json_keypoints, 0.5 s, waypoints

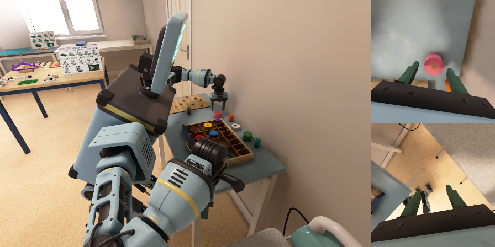R 359 -337 181, 0 0 -100, -18 -98 0, 63. L 468 508 60, 0 0 -100, 98 17 0, 70. Base. Camera 329 -705 720, -6 84 -54, 100 6 -2
{"right": {"points": [359.2, -337.0, 301.3, 366.7, -296.7, 181.2, 352.0, -378.2, 181.4]}, "left": {"points": [467.7, 508.3, 180.3, 512.1, 515.7, 60.3, 423.9, 500.3, 60.2]}, "base": [0.0, 0.0, 0.000]}

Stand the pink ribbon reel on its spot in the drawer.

{"right": {"points": [359.1, -337.0, 301.3, 366.7, -296.6, 181.2, 351.9, -378.1, 181.4]}, "left": {"points": [471.4, 504.1, 144.7, 515.9, 512.6, 24.9, 427.7, 497.1, 24.5]}, "base": [-0.2, 0.1, 0.000]}
